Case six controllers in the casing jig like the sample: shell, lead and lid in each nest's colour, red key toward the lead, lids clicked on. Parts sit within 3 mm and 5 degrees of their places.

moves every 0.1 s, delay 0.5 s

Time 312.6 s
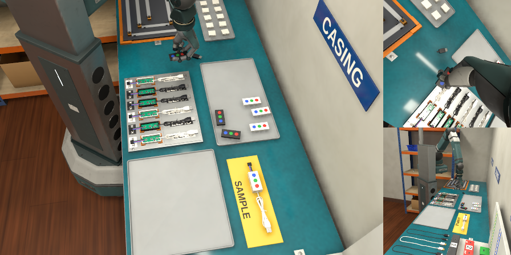C556 R480694453441580489579560514000t543561611i521542563m505546618e455556473

R500500500 B499500499
B490500493
R500500500500500500500 B475500483
B461501473
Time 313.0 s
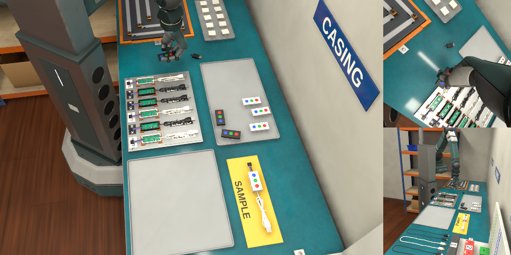C556 R476694453441580489579560515000t543561611i521542563m505546618e453555472

R498500497 B455501467
R499500499 B458501470
B470501479
B487500490
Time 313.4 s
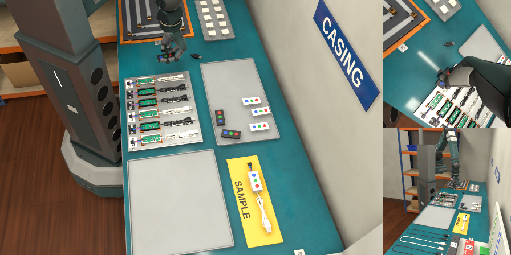C556 R473694448440580490579560513000t543561611i521542563m505546618e451555467

hold
hold
hold
hold
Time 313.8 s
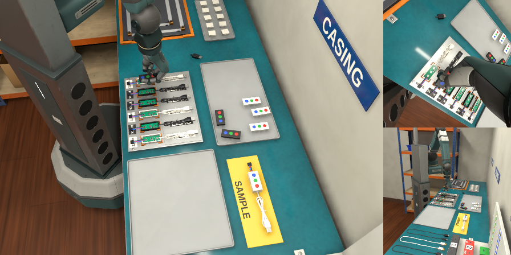C556 R460694426440580495580560506000t543561611i521542563m505546618e440555448

hold
hold
R499510500
R499520500500501500500
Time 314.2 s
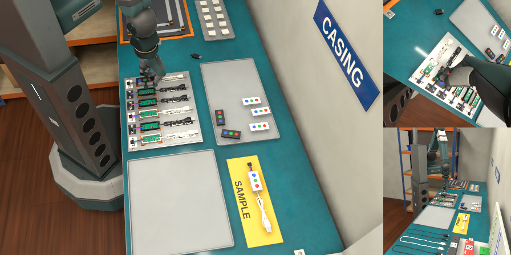C556 R460694426440580495580560506000t543561611i521542563m505546618e439555448

R500523500
R500520500
R499512500
hold
